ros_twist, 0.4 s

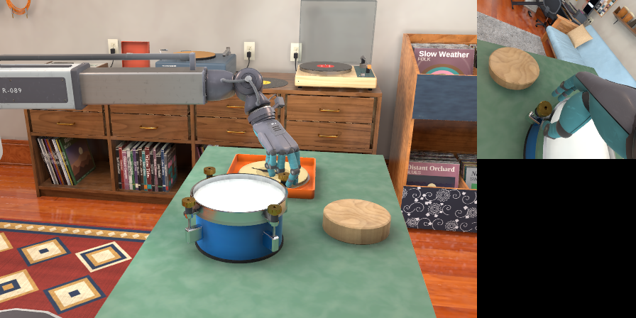R 826 -305 139, 1 1 -100, 39 -92 -1, 53, tips 15 11 122, 25 79 124, 6 78 123, -8 31 78, -18 32 70. Base. Camera 449 -1343 592, 24 91 -35, 97 -25 0

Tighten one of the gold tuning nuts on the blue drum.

twist: {linear: {x: 0.001, y: 0.000, z: 0.054}, angular: {x: 0.00, y: 0.00, z: 0.00}}
gripper: {position: 0.045}
thumb: {thumb_x: 0.000, thumb_y: 0.009, thumb_z: 0.000}
index: {index_x: -0.002, index_y: -0.003, index_z: -0.003}
middle: {middle_x: 0.003, middle_y: -0.001, middle_z: 0.000}
ring: {ring_x: 0.000, ring_y: 0.000, ring_z: 0.000}
little: {little_x: 0.000, little_y: 0.000, little_z: 0.000}
cmd_vel: {linear: {x: 0.000, y: 0.000}, angular: {z: 0.000}}
